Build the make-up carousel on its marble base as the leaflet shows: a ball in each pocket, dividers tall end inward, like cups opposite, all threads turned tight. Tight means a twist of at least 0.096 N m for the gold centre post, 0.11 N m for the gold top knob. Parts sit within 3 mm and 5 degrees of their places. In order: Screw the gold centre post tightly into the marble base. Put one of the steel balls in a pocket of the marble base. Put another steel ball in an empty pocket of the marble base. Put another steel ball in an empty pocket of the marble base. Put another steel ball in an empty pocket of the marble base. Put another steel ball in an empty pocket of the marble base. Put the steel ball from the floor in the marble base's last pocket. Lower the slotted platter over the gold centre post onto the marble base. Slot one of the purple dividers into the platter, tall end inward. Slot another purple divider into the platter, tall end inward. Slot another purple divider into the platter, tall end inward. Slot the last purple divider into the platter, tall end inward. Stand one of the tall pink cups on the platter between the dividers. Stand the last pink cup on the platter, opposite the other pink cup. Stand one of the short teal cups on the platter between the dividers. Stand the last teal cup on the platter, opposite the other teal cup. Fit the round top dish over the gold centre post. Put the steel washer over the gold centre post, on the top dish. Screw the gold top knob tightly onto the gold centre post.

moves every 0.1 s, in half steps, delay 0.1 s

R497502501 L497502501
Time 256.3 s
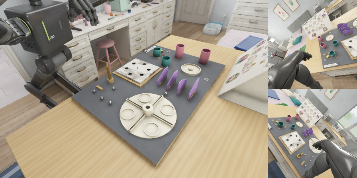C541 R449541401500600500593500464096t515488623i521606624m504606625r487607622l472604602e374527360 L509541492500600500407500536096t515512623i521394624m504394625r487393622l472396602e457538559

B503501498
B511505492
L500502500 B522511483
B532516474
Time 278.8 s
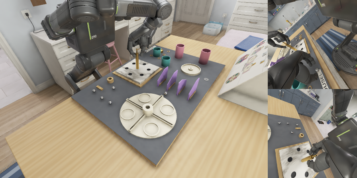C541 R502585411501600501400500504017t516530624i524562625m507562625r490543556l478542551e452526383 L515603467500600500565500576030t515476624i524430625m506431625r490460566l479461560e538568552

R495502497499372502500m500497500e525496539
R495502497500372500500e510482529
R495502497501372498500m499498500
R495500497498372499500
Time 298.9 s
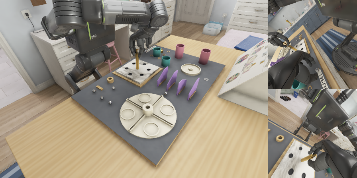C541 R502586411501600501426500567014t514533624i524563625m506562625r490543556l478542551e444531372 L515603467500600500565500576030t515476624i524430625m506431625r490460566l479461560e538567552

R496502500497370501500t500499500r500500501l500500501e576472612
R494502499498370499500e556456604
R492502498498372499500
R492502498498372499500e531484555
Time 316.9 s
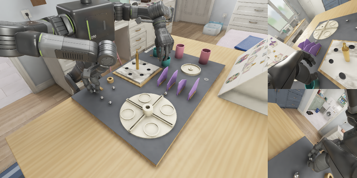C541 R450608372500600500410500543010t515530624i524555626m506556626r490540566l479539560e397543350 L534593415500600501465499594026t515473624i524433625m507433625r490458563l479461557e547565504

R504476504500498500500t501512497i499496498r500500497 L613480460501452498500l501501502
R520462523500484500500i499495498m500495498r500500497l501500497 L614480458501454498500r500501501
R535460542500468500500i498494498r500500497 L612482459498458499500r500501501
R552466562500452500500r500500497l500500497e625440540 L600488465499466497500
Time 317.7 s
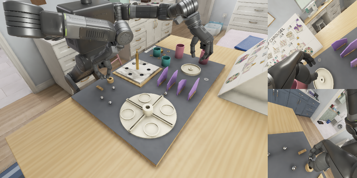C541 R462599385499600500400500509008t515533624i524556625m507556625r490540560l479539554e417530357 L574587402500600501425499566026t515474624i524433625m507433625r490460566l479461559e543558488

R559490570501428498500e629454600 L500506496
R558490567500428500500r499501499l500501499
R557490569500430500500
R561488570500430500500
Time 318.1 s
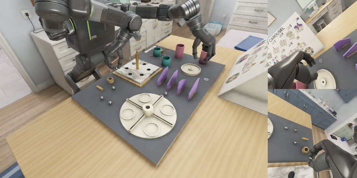C541 R474596400500600500408500462008t515533624i523556625m507556625r491541557l479540552e434522370 L576589401500600501424500565026t515474624i524433625m507433625r490460566l479461559e543559488

R563490571501432498500r500501499l500501499
R562498573501436498500e600518596
R560512572501444498500e601548588
R547534554500460500500e596576572
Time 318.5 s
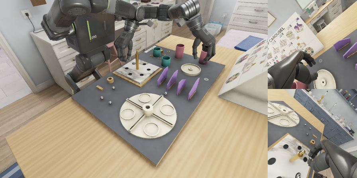C541 R487594415500600500436500423008t515533624i523556625m507556625r490542557l478541551e447522381 L576589401501600501424500565026t515474624i524433625m507433625r490460566l479461559e543558488

R531554536500476500500e581582558
R513554515e562562551
R502540505e547546545
R496520498499500497500i499495499r500501499
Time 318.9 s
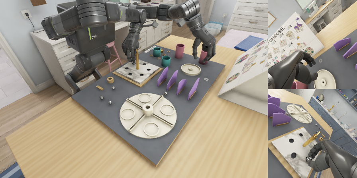C541 R496602425499600500457499410008t515533624i523556625m507556625r490542556l478542551e457535385 L576589401501600500424500565026t515474624i524433625m507433625r490460566l479461559e543558487

Ri499496499
R499508497t500501500i500499500m499497499r500501501l500500501
Rr500500502l501499502
Rr500499503
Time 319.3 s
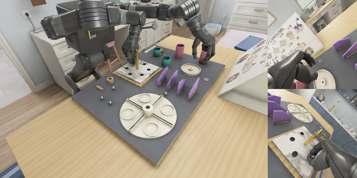C541 R496604426500600499457499410001t516538623i523553625m507555625r490543556l478542551e458537384 L576589401501600500424500565026t515474624i524433625m507433625r490460566l479461559e543558488

Rt500502500i500497500m500496499l501499502
hold
hold
hold
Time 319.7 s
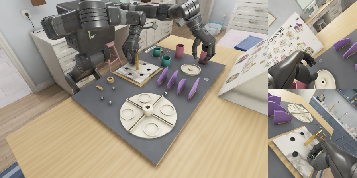C541 R496604426500600499457499410001t515538623i523553625m506555625r490542559l479541553e458537384 L576589401501600500424500565026t515474624i524433625m507433625r490460566l479461559e543558488

L498500499
hold
Rt501505498i499495498m500494497
hold
R495506497t501507498i499494498m500493497r500501498l500501499
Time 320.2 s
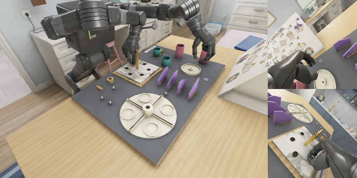C541 R496604426500600499457499410001t515538623i524552625m506555626r490542559l479541554e458537384 L576589401501600500424500565026t515474624i524433625m507433625r490460566l479461559e543558488

R495500497500500500500
R492498498
R490502497t500503500i498496499m499495498l500500499 L496502498
R490506497t500502500
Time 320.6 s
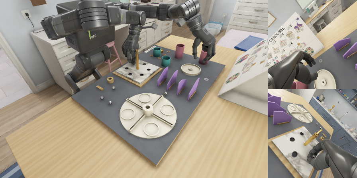C541 R496603426500600499457499410000t516541622i524551625m506552625r490543557l478542552e458537384 L576589401501600500424500565026t515474624i524433625m507433625r490460566l479461559e543558488

Rt500504499m500498499
hold
Rt501507498i499495498m500496499
hold
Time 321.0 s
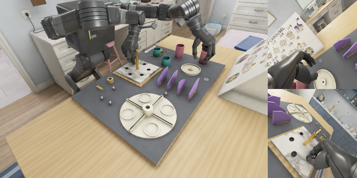C541 R495603426500600499457499410000t515541623i523551625m506550624r490543557l478541552e457537384 L576589401501600500424500565026t515474624i524433625m507433625r490460566l479461559e543558488

Rt501506498r499500499l500500499
Rt500501499i500501499m500503499r500499501l500500501
Rt500491501i502512502m500513501r500499502l500500503
R496504496t499484502i501515501m500516501r500499506l501498507
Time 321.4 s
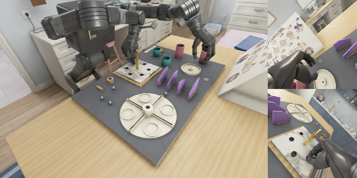C541 R495603426500600499457499410000t516541623i523551625m506549624r490542557l478541551e457537384 L576589401501600500424500565026t515474624i524433625m507433625r490460566l479461559e543558488

R496500496t499482502i502516500m500517501r500499505l500499504
R496488494t500487501i499510499
R492474489t500495500m500505500r500500502l500500502
R483460471498494499500t500499500r500500502
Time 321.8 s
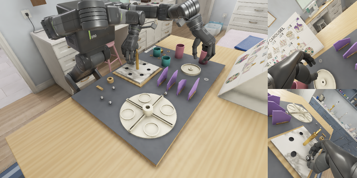C541 R495603426500600499457499410025t515526624i525566626m506566625r490541562l478540557e457536384 L576589401501600500424500565026t515474624i524433625m507433625r490460566l479461559e543558488

R472454448498486499500t500501500r500500502e487454509
R457468421500476500500r500500502e463438493
R447490400502468501500e446448473
R442504391500464500500r500499501l501499501
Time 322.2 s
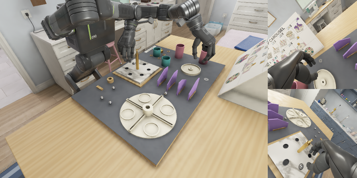C541 R491595417500600499465499406031t515524624i524569625m506569625r490541565l478540559e448528378 L576589401501600500424500565026t515474624i524433625m507433625r490460566l479461559e543558488

R441510388500460500500
R442510391500458500500
R444510392500458500500
R444510392499460502500
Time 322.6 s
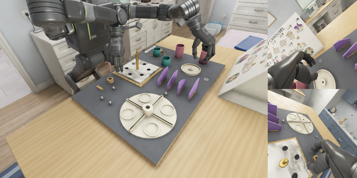C541 R480596396501600500491500400030t515524624i524569625m506569625r490540566l479539560e425527362 L576589401501600500424500565026t515474624i524433625m507433625r490460566l479461559e543558488

R442512391499460502500e408514470
R442512391500462500500e404514482
R445512395498464499500
R451516409498472499500
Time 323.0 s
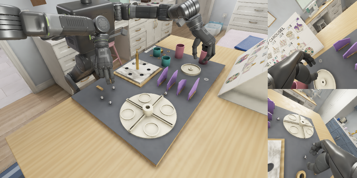C541 R469598376500600500518500402030t515524624i524569625m506569625r490540566l479539560e395533352 L576589401501600500424500565026t515474624i524433625m507433625r490460566l479461559e543558488

R460520427500480500500
R475522452500490500500
R485522472
hold
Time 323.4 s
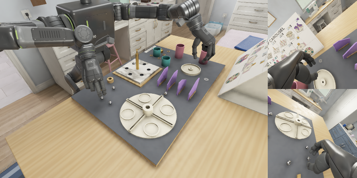C541 R461601361500600500533500406030t515524624i524570625m506569625r490540566l479539560e375542352 L576589401501600500424500565026t515474624i524433625m507433625r490460566l479461559e543558488

R496508496500500500500
hold
hold
hold
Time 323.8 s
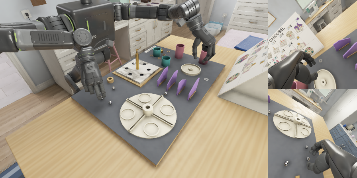C541 R461602360500600500533500406030t515524624i524570625m506569625r490540566l479539560e374543352 L576589401501600500424500565026t515474624i524433625m507433625r490460566l479461559e543558488

hold
R497514496t500505500i500495500m500496500
R497526496
R497534496t500505500i500495500m500496500
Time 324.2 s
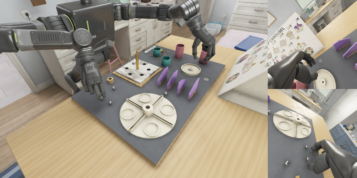C541 R461603360500600500533500406029t515525624i524569625m506569625r490540566l479539560e374543352 L576589401501600500424500565026t515474624i524433625m507433625r490460566l479461559e543558488

R499530497t500505500i500495500m500495500
R497520496t500504500i500495500
R497508496t500504500i500495500m500495500
Rt500505500i500495500m500495500
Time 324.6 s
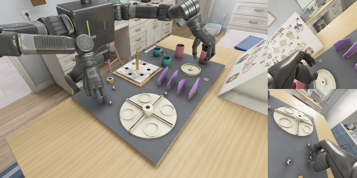C541 R461608360500600500533500406018t515530624i524563626m506563625r490540566l479539560e376545351 L576589401501600500424500565026t515474624i524433625m507433625r490460566l479461559e543558488

Rt500505500i500495500m500495500
Rt500503500i500494500m500495500
Ri500499499m500499499
Rt500507498i499498499m500498499l500500499
